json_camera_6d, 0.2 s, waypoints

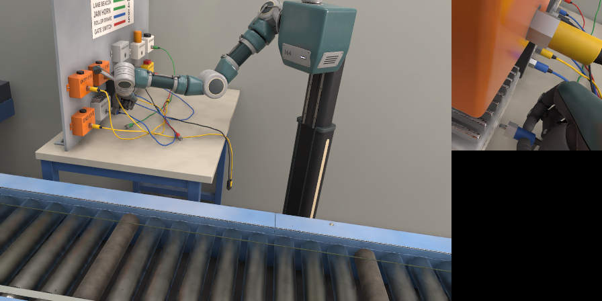R -421 -141 1540, -39 83 41, 11 -40 91, 2, tips 18 33 108, 19 56 110, 6 45 63, -11 43 55, -22 42 51. Base. Camera 1486, 9 -90 -43
{"arm": {"position": [-0.421, -0.141, 1.540], "rotation": [-0.914, -0.400, -0.063, 0.111, -0.398, 0.911], "gripper": 0.002, "thumb": [0.018, 0.033, 0.108], "index": [0.019, 0.056, 0.110], "middle": [0.006, 0.045, 0.063], "ring": [-0.011, 0.043, 0.055], "little": [-0.022, 0.042, 0.051]}, "base": [0.000, 0.000, 0.000]}

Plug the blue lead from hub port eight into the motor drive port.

{"arm": {"position": [-0.426, -0.142, 1.539], "rotation": [-0.912, -0.405, -0.064, 0.111, -0.393, 0.913], "gripper": 0.000, "thumb": [0.019, 0.049, 0.097], "index": [0.022, 0.037, 0.097], "middle": [0.006, 0.045, 0.063], "ring": [-0.011, 0.043, 0.055], "little": [-0.022, 0.042, 0.051]}, "base": [0.000, 0.000, 0.000]}
